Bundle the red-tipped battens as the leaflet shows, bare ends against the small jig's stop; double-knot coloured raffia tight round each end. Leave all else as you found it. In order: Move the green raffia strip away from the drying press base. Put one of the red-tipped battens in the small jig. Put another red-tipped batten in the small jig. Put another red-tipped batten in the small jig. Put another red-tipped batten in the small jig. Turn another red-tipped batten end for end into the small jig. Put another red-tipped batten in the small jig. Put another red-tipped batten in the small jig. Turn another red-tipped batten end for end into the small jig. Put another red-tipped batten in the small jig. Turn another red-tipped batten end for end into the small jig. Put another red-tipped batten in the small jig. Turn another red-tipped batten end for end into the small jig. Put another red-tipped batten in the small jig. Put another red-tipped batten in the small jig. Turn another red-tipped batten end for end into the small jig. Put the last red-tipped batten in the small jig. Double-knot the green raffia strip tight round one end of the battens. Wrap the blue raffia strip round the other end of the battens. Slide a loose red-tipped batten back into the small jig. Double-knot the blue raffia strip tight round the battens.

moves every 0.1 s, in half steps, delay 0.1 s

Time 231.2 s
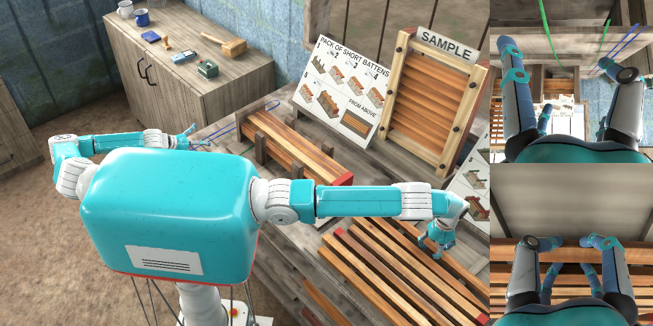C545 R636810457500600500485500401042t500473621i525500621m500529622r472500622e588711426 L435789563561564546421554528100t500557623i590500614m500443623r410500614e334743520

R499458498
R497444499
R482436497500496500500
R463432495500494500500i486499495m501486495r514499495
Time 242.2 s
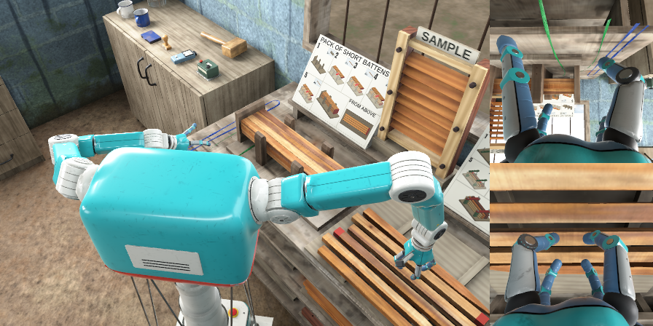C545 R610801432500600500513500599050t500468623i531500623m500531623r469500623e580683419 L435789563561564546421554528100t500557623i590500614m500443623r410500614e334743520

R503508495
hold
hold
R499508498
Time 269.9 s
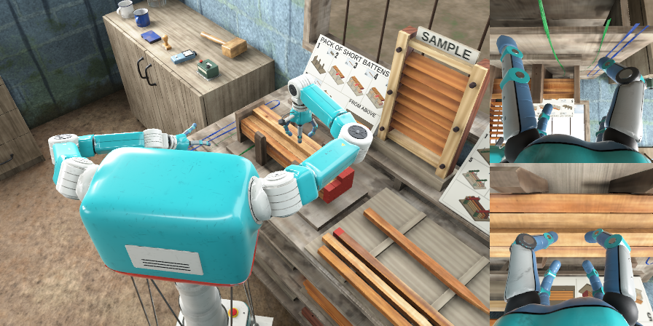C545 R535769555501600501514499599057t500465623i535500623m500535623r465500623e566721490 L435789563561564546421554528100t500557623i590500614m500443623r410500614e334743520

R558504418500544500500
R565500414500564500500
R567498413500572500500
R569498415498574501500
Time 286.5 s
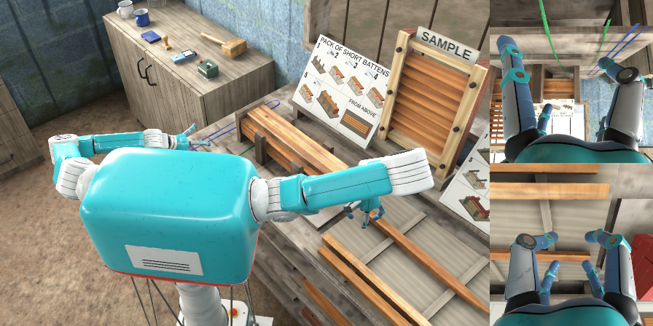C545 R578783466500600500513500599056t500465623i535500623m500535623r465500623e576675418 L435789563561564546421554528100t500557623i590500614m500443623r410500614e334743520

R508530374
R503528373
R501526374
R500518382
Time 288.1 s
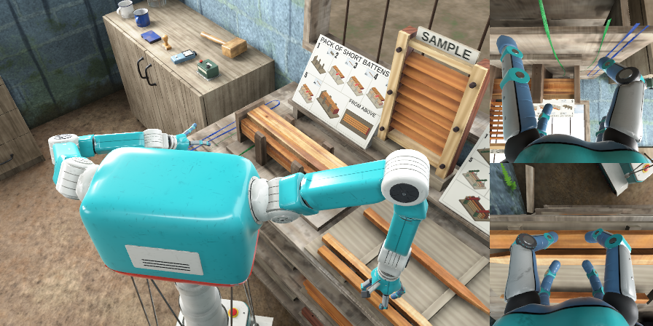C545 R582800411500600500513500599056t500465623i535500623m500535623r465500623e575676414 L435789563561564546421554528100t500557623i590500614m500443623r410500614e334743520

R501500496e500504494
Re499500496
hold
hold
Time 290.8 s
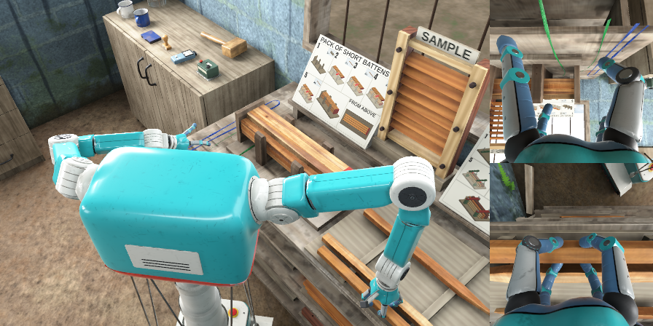C545 R582810409500600500513500599042t500475621i525500621m500530622r471500622e581685418 L435789563561564546421554528100t500557623i590500614m500443623r410500614e334743520

R500496500
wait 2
R500486500
R500474500
R500464500
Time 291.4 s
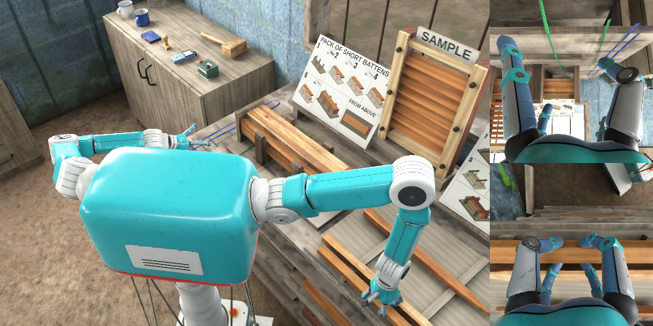C545 R582809409500600500513500599041t500475621i525500621m500530622r471500622e580684417 L435789563561564546421554528100t500557623i590500614m500443623r410500614e334743520

R501458502500498500500t500508497i487499495m501485495r514499496
R503458503i487499495m501485495r514499496e462462447
R507450515i487499495m502485495r514499496e449462426
R510438532i487499495m502485495r514499496e443460434
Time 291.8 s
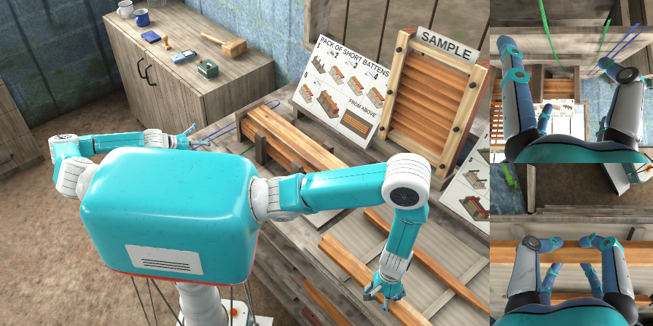C545 R583800410501600500512500599041t500475621i525500621m500530622r471500622e575676411 L435789563561564546421554528100t500557623i590500614m500443623r410500614e334743520

R522434556i487498495m502485495r514498495
R534438579501500502500i487498495m502485495r514498495
R542440592i487498495m502485495r514498495
R544440597i487498495m502485495r514498495
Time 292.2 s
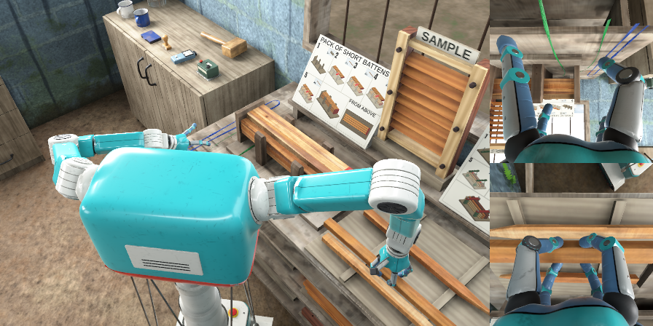C545 R589787424500600500513500599041t500475621i525500621m500529622r471500622e565669402 L435789563561564546421554528100t500557623i590500614m500443623r410500614e334743520

R541442600i487498495m502485495r514498495
R534446605i487498495m502485495r514498495
R522452606i487498495m503485495r514498495
R506458609i487498495m503485495r514498495
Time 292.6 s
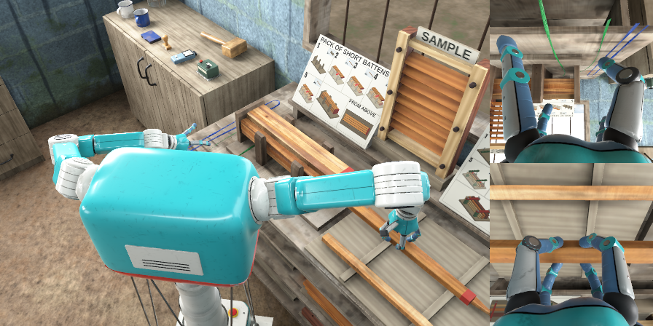C545 R597775446500600500513500599041t500475621i525500621m500529622r471500622e567670404 L435789563561564546421554528100t500557623i590500614m500443623r410500614e334743520

R476470609i487498495m503485495r514498495
R452484604i487498495m503485495r514497495
R438490602i487497495m503486495r514497495
R436490602i487497495m503486495r514497495
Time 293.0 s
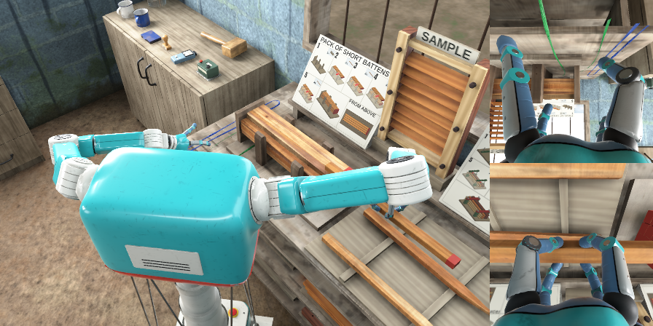C545 R591770470500600500513500599041t500475621i525500621m500529622r471500622e574675411 L435789563561564546421554528100t500557623i590500614m500443623r410500614e334743520

R431492598i487497495m503486495r514497495
R423494592i487497494m503486495r514497495
R418494590i487497494m503486495r513497495
R417494588i487497494m503486495r513497495
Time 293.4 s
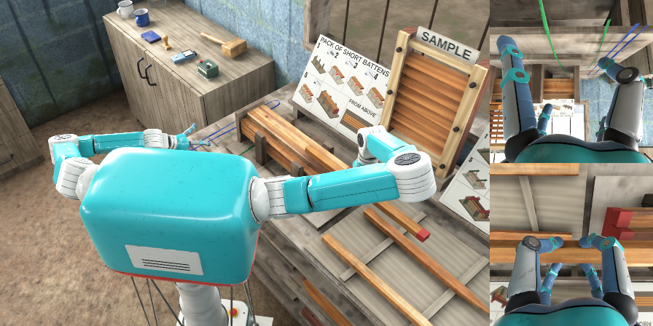C545 R576770492500600500513500599042t500475621i525500621m500530622r471500622e582686423 L435789563561564546421554528100t500557623i590500614m500443623r410500614e334743520

R417496588i487497495m503486495r513497495
R417496588i487497495m503486495r513497495e508562603
R417496588i487497495m503486495r513497495
R415494588i487497495m503486495r513497496
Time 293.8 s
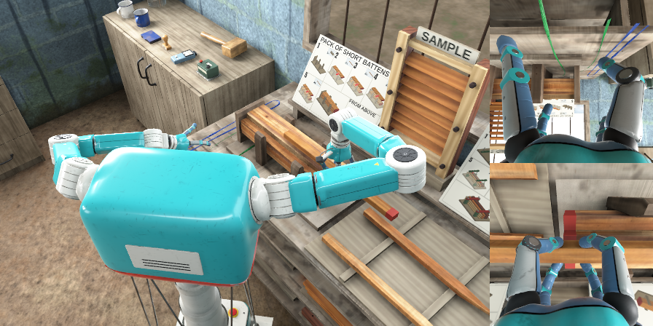C545 R558769512500600500513500599041t500475621i525500621m500530622r471500622e587701443 L435789563561564546421554528100t500557623i590500614m500443623r410500614e334743520

R416494586i486497495m504486495r513497496
R416494586i486497495m504486495r513497496
R416496586t500509497i486497494m504486495r513497495
R418496585i486497494m504486495r513497495
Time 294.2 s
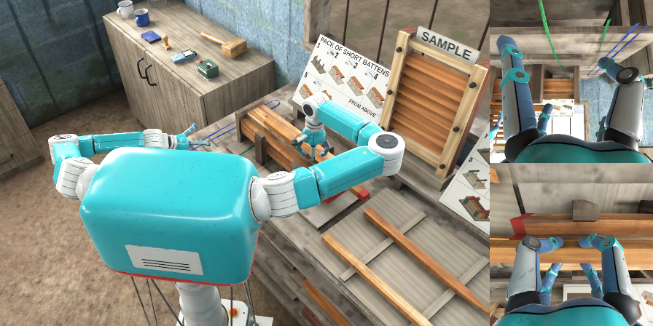C545 R540769532499600500513500599041t500475621i525500621m500530622r471500622e581711468 L435789563561564546421554528100t500557623i590500614m500443623r410500614e334743520

R430504575i486497494m504486495r513497495
R442512561i486497494m504486495r513497495
R460516545502500499500i486497494m504486495r513497495
R474516529i486497494m504486495r513496495
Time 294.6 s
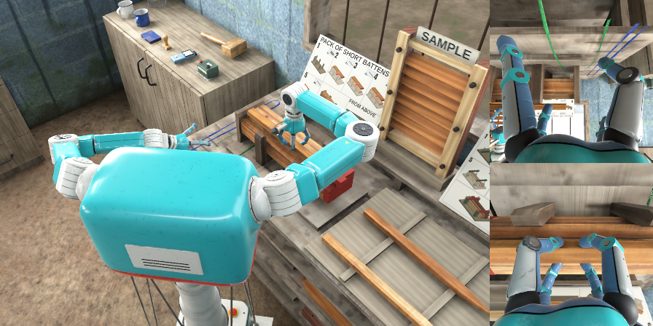C545 R526772548500600500513500599041t500475622i525500621m500530622r471500622e569717487 L435789563561564546421554528100t500557623i590500614m500443623r410500614e334743520

R486508515i486497494m504486495r513496496
Ri486497494m504486495r513496496
Ri486496494m504486495r513496496
R501496496i486496494m504487495r513496496
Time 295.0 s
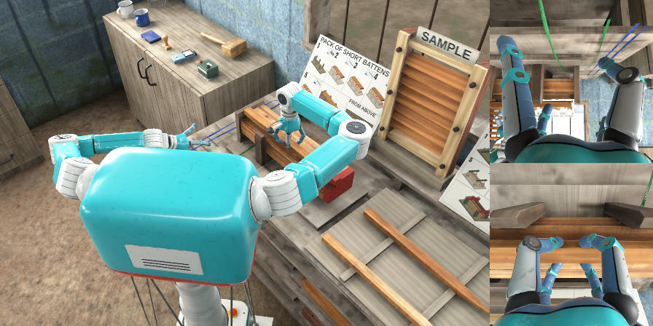C545 R523774551500600500513500599041t500475622i525500621m500530622r471500622e565719491 L435789563561564546421554528100t500557623i590500614m500443623r410500614e334743520

Ri486496494m504487495r513496496
Ri486496494m504487495r513496496
Ri486496494m504487496r513496496
R501496496i486496494m504487496r513496496
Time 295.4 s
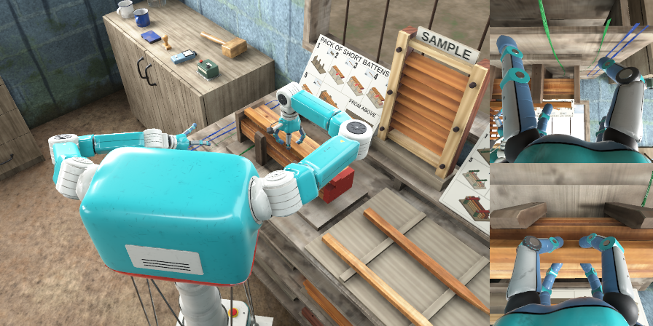C545 R524774551500600501513499599041t500475622i524500621m500530622r471500622e565719491 L435789563561564546421554528100t500557623i590500614m500443623r410500614e334743520

Ri486496494m504487496r513496496
Ri486496494m504487495r513496496
Ri486496494m504487495r512496496
Ri486496494m505487495r512496496
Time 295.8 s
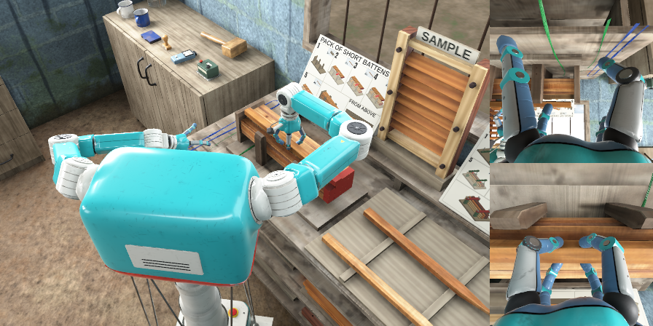C545 R524774550500600501513499599041t500475622i524500621m500530622r471500622e566719491 L435789563561564546421554528100t500557623i590500614m500443623r410500614e334743520

R494500500i486496494m505487496r512496496
R479506500i486496494m505487496r512496496
R473510502499498498500i486496494m505487496r512496496
R482510504i485496494m505487496r512496496
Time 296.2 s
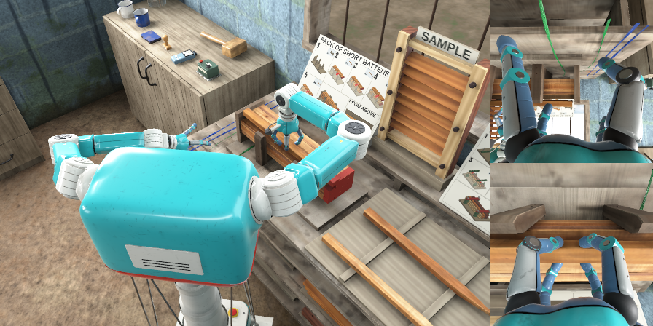C545 R522775551500600501513499599042t500475622i524500621m500530622r471500622e564720492 L435789563561564546421554528100t500557623i590500614m500443623r410500614e334743520

R495508504500500500500i485496494m505487496r512496496
R498508501t501509496i485496494m505487496r512496496
R498510501i485496494m505487496r512496496
Ri486496494m505487496r512496496
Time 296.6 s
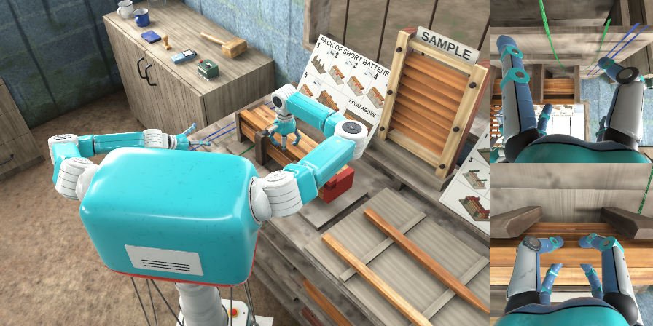C545 R520777552500600501512499599041t500475622i524500621m500529621r471500622e563721494 L435789563561564546421554528100t500557623i590500614m500443623r410500614e334743520

Ri489496495m505488496r512496496
Ri489496495m505488496r512495496
Ri489496495m505488496r512495496
Rt500505498i493497498m503493498r506497498
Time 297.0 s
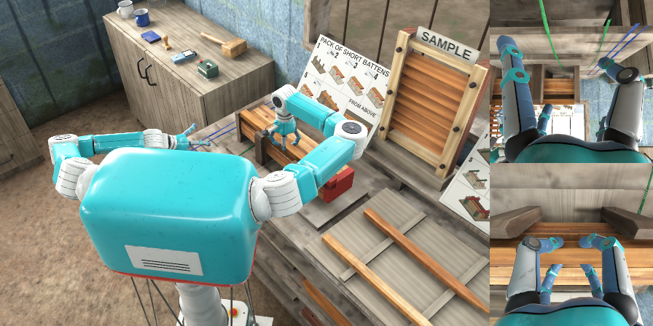C545 R520777552501600501513499599041t500475621i524500621m500529621r471500621e562721494 L435789563561564546421554528100t500557623i590500614m500443623r410500614e334743520

Rt500501500i499500500m500499500r501500500
Rt500499500i501500500m500501500r499500500
Rt500497500i502500500m500502500r498500500
Rt500496500i503500500m500503500r497500500
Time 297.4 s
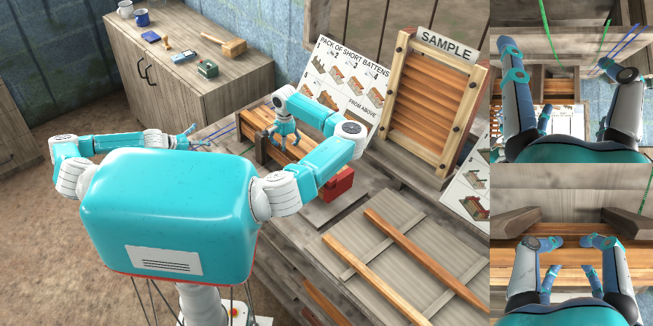C545 R519777552500600501512499599044t500473622i526500621m500531621r469500622e562721494 L435789563561564546421554528100t500557623i590500614m500443623r410500614e334743520

Rt500493501i507500501m500506501r495500501
Rt500492501i509500501m500507501r493500501
Ri510500501m500505501r496500501
Rt500495501i508500501m500501501r499500501
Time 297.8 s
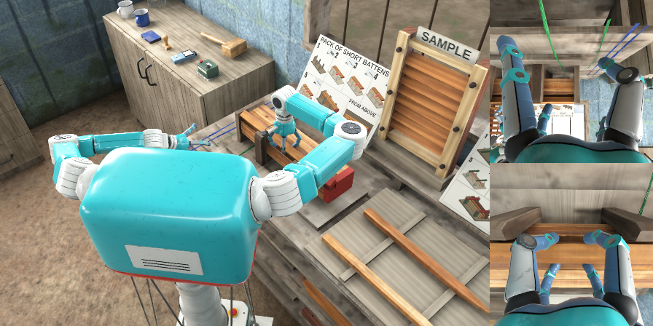C545 R519778552500600500512500599056t500467622i532500622m500536622r465500622e562722494 L435789563561564546421554528100t500557623i590500614m500443623r410500614e334743520

Rt500498501i503500501r500500501
Ri500500501
Ri498500500
Rt500501500
